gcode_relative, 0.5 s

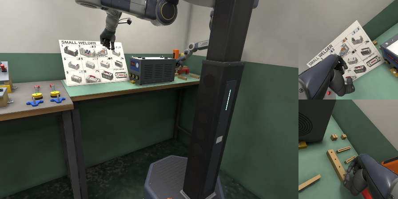R 528 -332 866, 0 0 -100, 87 49 0, 0, tips 17 35 107, 19 53 108, 7 44 65, -10 41 58, -21 41 53. L 467 305 1037, 0 0 -100, -100 -1 0, 16, tips 17 -25 106, 17 -69 107, 7 -43 74, -10 -41 66, -21 -39 60. Base. Camera -550 689 1104, 78 -53 -34, -55 -83 5

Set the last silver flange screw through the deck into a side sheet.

T1 G91 G1 X-50.4 Y62.9 Z58.2 A-0.1 B-0.1 C-9.8 S0.0
T2 G91 G1 X0.0 Y0.0 Z0.0 A0.0 B0.0 C0.0 S16.1
